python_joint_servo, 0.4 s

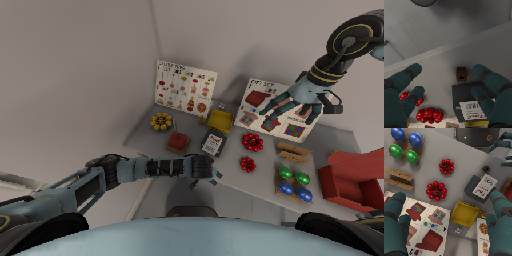R joints -11 127 18 118 -55 77 124, 393 -302 388, 0 0 -100, 0 100 0, 112, tips 19 -66 131, 19 66 131, -19 66 131, -19 -66 131. L joints 39 14 -86 110 27 -84 -42, 310 -77 91, 23 -21 -95, 68 74 0, 69, tips 19 42 131, 19 -44 131, -19 -44 131, -19 44 131. Torso joints 770. Base. Head 0 54. Camera 125 -2 700, 58 0 -81, 0 -100 0
right.servo_j([-0.195, 2.219, 0.322, 2.065, -0.968, 1.344, 2.166])
right.gripper.move(0.112)
right.move_thumb(0.019, -0.066, 0.131)
right.move_index(0.019, 0.066, 0.131)
right.move_middle(-0.019, 0.066, 0.131)
right.move_ring(-0.019, -0.066, 0.131)
left.servo_j([0.688, 0.245, -1.509, 1.912, 0.469, -1.471, -0.730])
left.gripper.move(0.069)
left.move_thumb(0.019, 0.042, 0.131)
left.move_index(0.019, -0.044, 0.131)
left.move_middle(-0.019, -0.044, 0.131)
left.move_ring(-0.019, 0.044, 0.131)
torso.move(0.770)
base.move(0.000, 0.000, 0.000)
head.move(-0.001, 0.948)

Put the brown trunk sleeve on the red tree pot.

right.servo_j([-0.196, 2.219, 0.321, 2.066, -0.970, 1.342, 2.166])
left.servo_j([0.718, 0.214, -1.480, 1.698, 0.526, -1.325, -0.852])
left.gripper.move(0.052)
left.move_thumb(0.019, 0.033, 0.131)
left.move_index(0.019, -0.034, 0.131)
left.move_middle(-0.019, -0.034, 0.131)
left.move_ring(-0.019, 0.033, 0.131)
